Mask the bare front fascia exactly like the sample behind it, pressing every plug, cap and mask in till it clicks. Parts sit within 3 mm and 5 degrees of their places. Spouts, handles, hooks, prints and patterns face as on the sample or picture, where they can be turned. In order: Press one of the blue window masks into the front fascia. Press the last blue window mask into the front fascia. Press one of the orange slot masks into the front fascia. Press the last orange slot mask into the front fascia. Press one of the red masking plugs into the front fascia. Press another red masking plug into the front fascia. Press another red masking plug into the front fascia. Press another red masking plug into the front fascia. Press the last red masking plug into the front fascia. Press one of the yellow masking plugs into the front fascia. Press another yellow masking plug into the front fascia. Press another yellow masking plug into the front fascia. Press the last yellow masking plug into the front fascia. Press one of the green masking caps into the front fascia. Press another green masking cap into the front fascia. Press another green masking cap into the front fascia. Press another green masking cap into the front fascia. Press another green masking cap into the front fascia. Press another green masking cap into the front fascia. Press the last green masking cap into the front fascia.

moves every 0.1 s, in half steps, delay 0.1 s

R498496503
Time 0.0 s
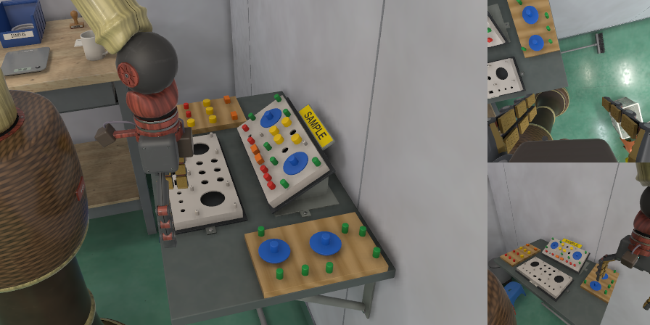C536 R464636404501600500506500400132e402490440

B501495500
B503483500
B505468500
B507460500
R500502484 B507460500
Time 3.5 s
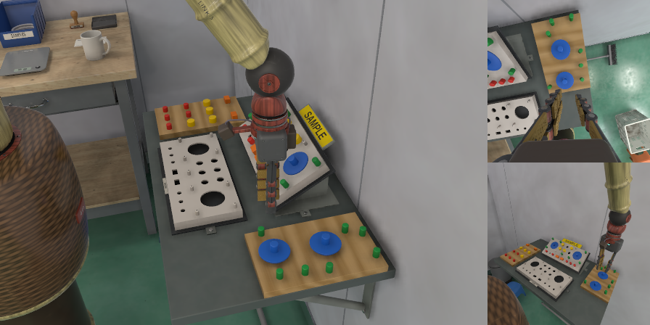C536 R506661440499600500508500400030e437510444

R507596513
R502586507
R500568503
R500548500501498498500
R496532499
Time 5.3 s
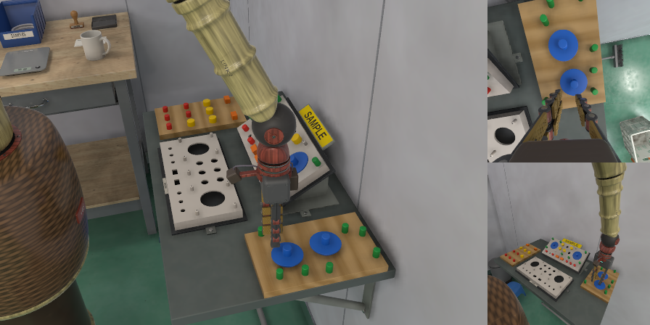C536 R508687443500600500510500400030e450529446

R516490492
R526494487
R530502485
R523508490
R512508494
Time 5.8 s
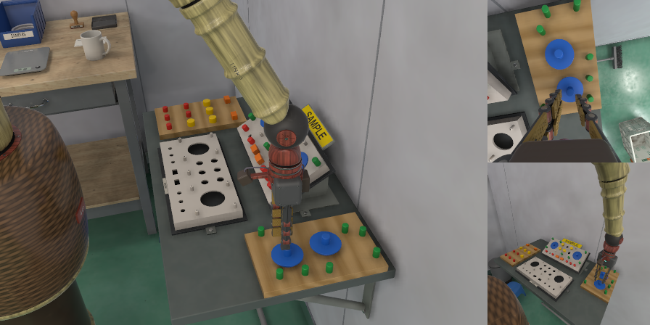C536 R514687441500600500510500400030e452532445

R502504497
R498498499
hold
hold
R500518500
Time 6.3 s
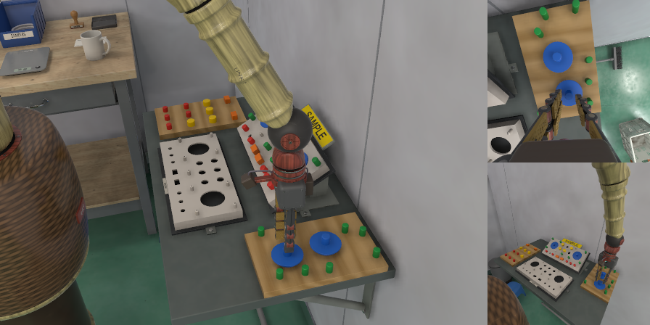C536 R515688441500600500510500400030e453534444

R500538500
R498536499
R498516499
R496502499
hold
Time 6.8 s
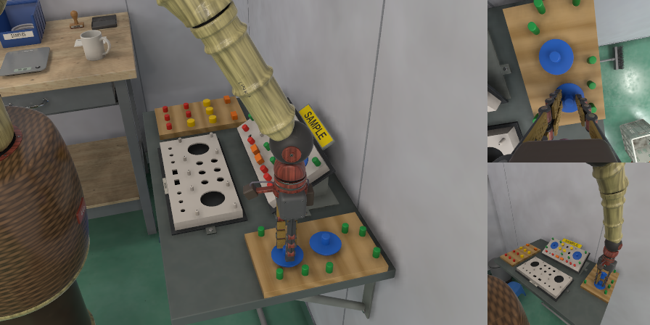C536 R515695441500600500510500400030e455539444

hold
R498498499500500500470
hold
hold
hold
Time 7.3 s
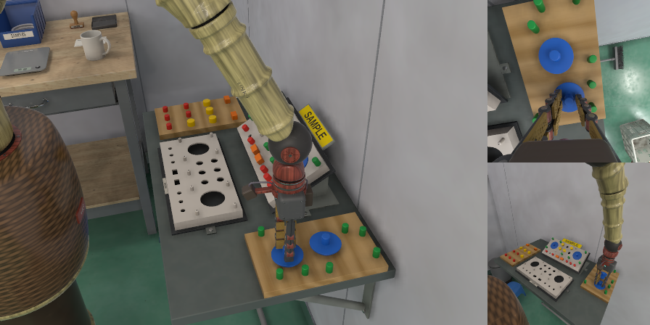C536 R515695441500600500510500400029e455539444

hold
hold
hold
hold
hold
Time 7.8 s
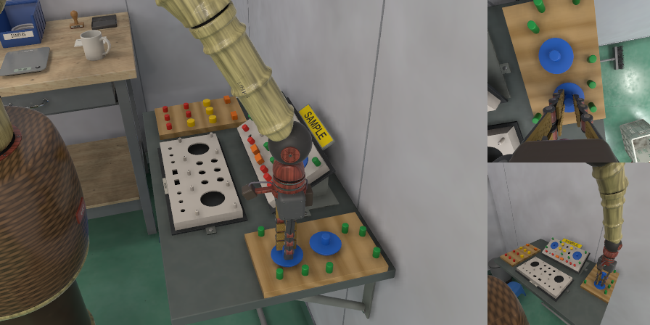C536 R515695441500600500510500400018e455539444

hold
R497492500
R493480505
R488466511
R473460527
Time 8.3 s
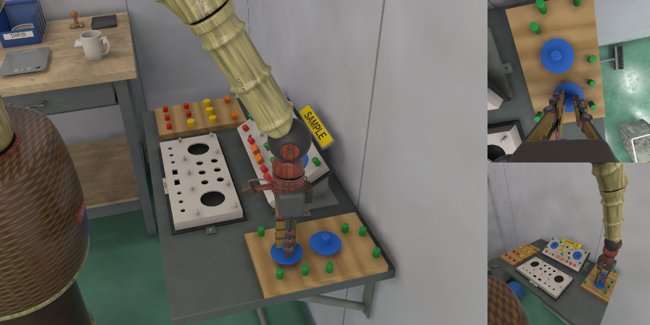C536 R515693441500600500510500400018e455538444

R458460543
R443466559
R433474572
R427484580
R425492581
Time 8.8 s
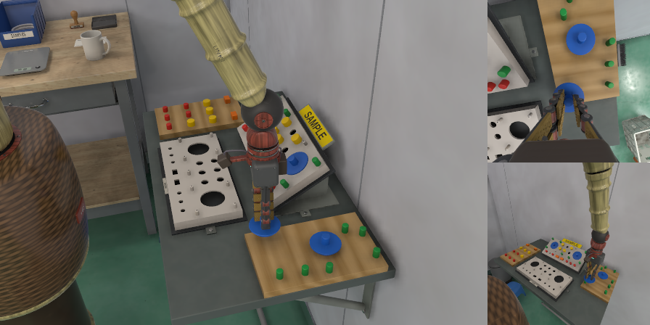C536 R501685456501600500510499400018e448526453

R425494581
R424496580
R424500580
R426504577
R438508566
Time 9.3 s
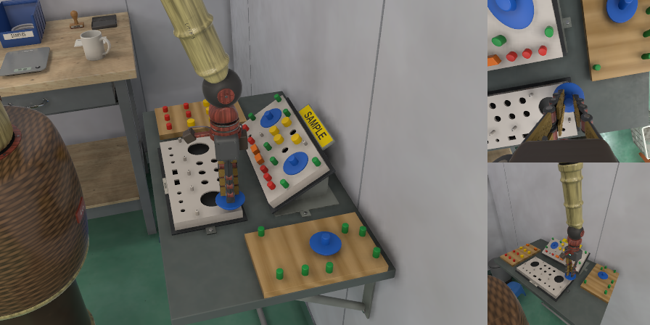C536 R481685479501600499510499400018e440520468

R449514551
R465518534
R481518518
R492510507
R497502500
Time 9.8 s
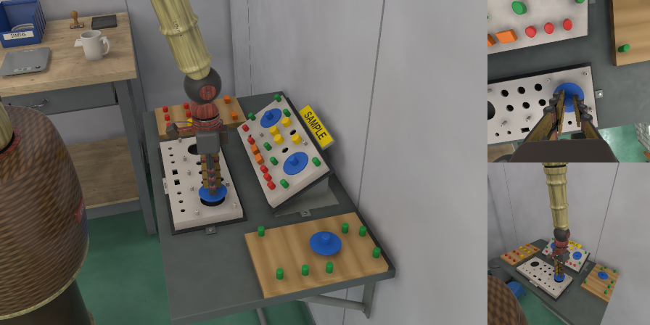C536 R471689490500600500510500400018e437522477

hold
hold
R494504498
R492512497
R495516496
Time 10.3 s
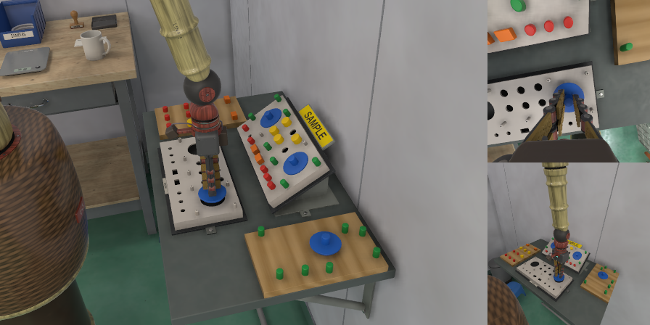C536 R471691490500600500510500400018e437522478

R498516499
R498528499
R497538498
R497534498
R496532499
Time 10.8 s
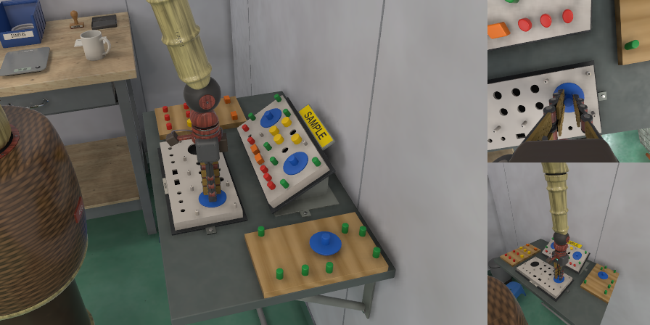C536 R471694490500600500510500400018e439526478

R496514499
R496498499
R496494499
R496492499
hold
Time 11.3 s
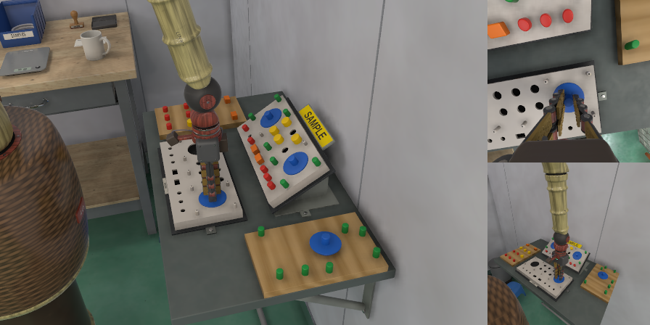C536 R471694490500600500510500400017e439526478

hold
R495494496
hold
hold
hold
R494494498500500500512
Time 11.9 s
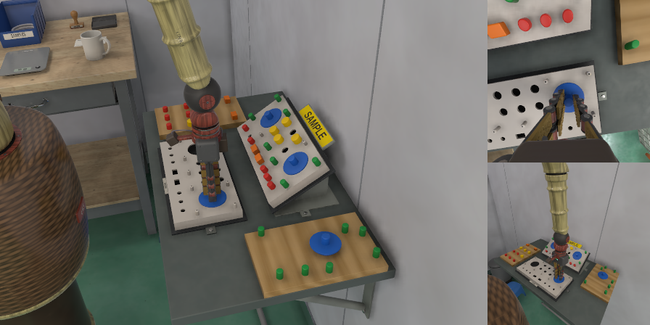C536 R471694490500600500510500400017e439526478

hold
hold
hold
hold
hold
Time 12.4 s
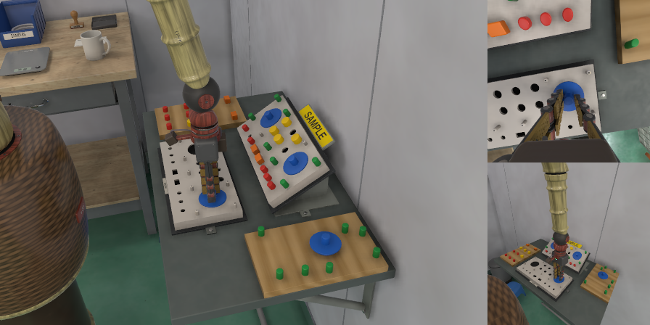C536 R470694490500600500510500400028e439526478

R501492498
R501474498
R502456497
R509442492
R525444481
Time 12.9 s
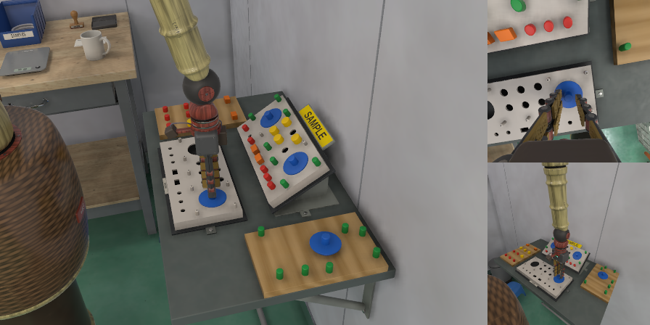C536 R471689490500600500510500400030e437522477

R553456465
R575474450
R588486444
R589494443
R588496444
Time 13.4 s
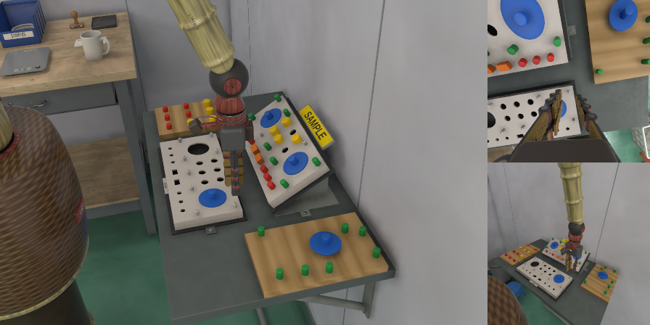C536 R489680478500600500510500400030e439518468

R585496445
R586496443
R587496441
R587498441
R588500444
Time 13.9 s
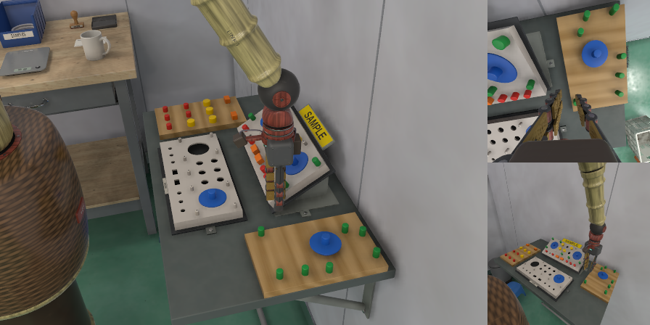C536 R511680465499600500510500400030e448526458

R588506444
R579514448
R565520457
R548524469
R526524480
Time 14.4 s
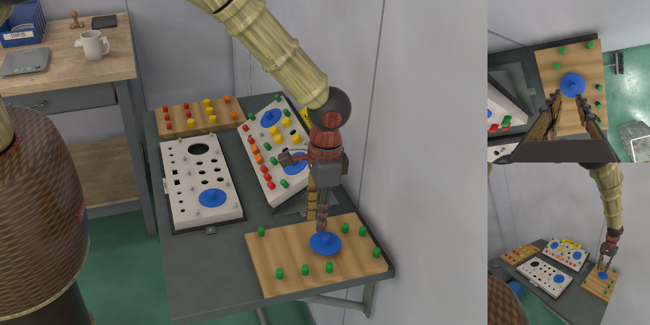C536 R535684450499600500510500400030e458540450

R510518490
R501508498
hold
hold
hold
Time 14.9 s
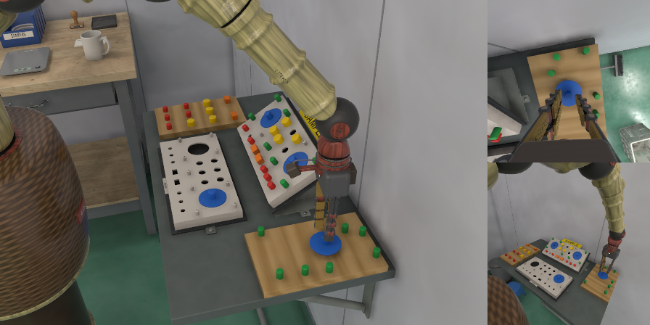C536 R537688448500600500510500400030e460546449

R498502499
R498508499
R497522500
R497530500
R496526499
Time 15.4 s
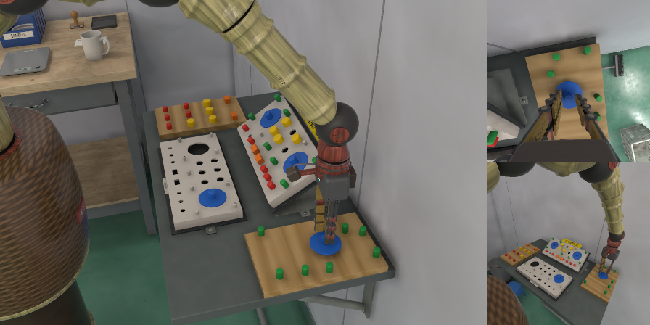C536 R537692449500600500510500400030e461548449

R498512499
hold
hold
R498496499500500500470
hold
